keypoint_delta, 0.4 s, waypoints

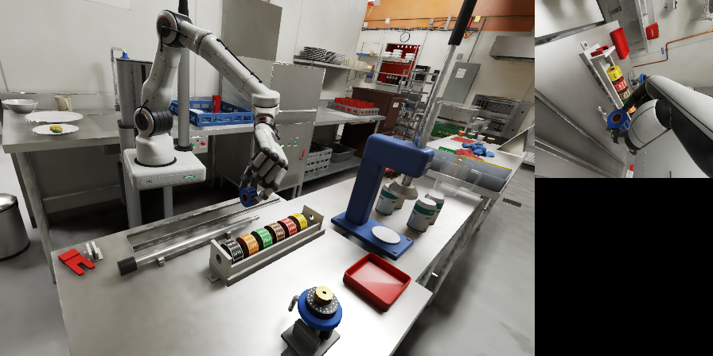R -2 343 651, -44 82 -37, 66 1 -75, 29, tips 22 31 177, 21 101 178, 9 63 90, -14 60 80, -31 59 73. Camera 448, 5 41 91, 99 -13 0

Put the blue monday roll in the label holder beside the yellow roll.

R594501515512501486493500509t501517497i503485497m500500500r500502499l500500499
